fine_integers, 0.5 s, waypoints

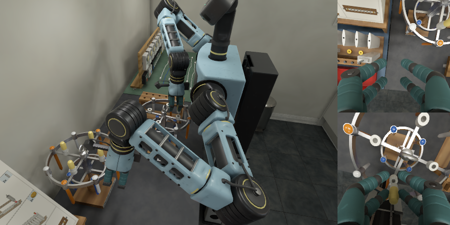R 197 14 305, 1 -1 -100, 26 -97 1, 13, tips 19 -15 131, 19 15 131, -19 15 131, -19 -15 131. L 300 440 351, 20 1 -98, 10 -100 1, 23, tips 18 19 131, 19 -19 131, -19 -19 131, -19 20 131. Base. Camera 123 759 854, 10 -78 -61, -99 -17 4
19689,1363,30472,31084,4089,120,1342,1865,-1454,13105,1857,1508,13114,-1857,1516,13100,-1857,-1536,13135,29955,44032,35107,-31217,-1546,-3125,2262,1826,1942,13078,1857,-1941,13053,-1857,-1928,13060,-1857,1961,13068,0,0,0

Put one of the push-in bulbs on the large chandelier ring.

19607,1477,30311,31134,4094,69,1368,1865,-1448,13108,1857,1500,13119,-1857,912,12900,-1857,-834,12933,29971,43999,35117,-31219,-1548,-3139,2307,1824,1957,13081,1857,-1931,13059,-1857,-1965,13030,-1857,1970,13063,-2,-2,0
